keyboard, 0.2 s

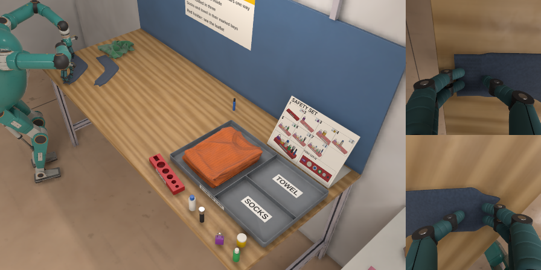R -920 1469 2174, -2 100 0, -29 0 -96, 28, tips 0 -23 145, 12 22 146, -12 22 146. L -985 1470 2478, 0 100 0, 63 0 -78, 28, tips 0 23 145, 12 -22 146, -12 -22 146. Base. Camera 1488, -1 68 74, 100 1 0

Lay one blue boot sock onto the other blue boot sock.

R> f2 L> f2
